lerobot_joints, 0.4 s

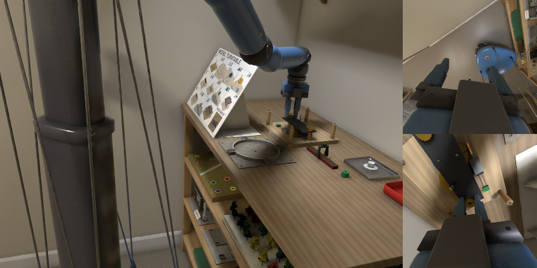R joints 17 40 46 0 -86 141, 631 -382 930, 0 0 -100, -39 92 0, 23. L joints 38 -3 116 0 -114 -38, 338 416 974, 0 0 -100, 0 -100 0, 94. Torso joints 802. Base. Camera -678 -551 1367, 85 36 -39, 40 -92 4
{"right_j1.pos": 16.8, "right_j2.pos": 39.9, "right_j3.pos": 46.2, "right_j4.pos": 0.0, "right_j5.pos": -86.0, "right_j6.pos": 140.5, "right_grip.pos": 25, "left_j1.pos": 37.9, "left_j2.pos": -2.5, "left_j3.pos": 116.5, "left_j4.pos": -0.1, "left_j5.pos": -113.9, "left_j6.pos": -37.9, "left_grip.pos": 100, "t1.pos": 802.5, "forward.pos": 0.0, "left.pos": 0.0, "turn_left.pos": 0.0}

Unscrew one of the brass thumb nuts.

{"right_j1.pos": 16.8, "right_j2.pos": 40.0, "right_j3.pos": 46.1, "right_j4.pos": 0.1, "right_j5.pos": -86.1, "right_j6.pos": 89.9, "right_grip.pos": 0, "left_j1.pos": 37.8, "left_j2.pos": -2.5, "left_j3.pos": 116.4, "left_j4.pos": -0.1, "left_j5.pos": -113.9, "left_j6.pos": -37.9, "left_grip.pos": 100, "t1.pos": 802.4, "forward.pos": -0.1, "left.pos": 0.0, "turn_left.pos": 0.0}
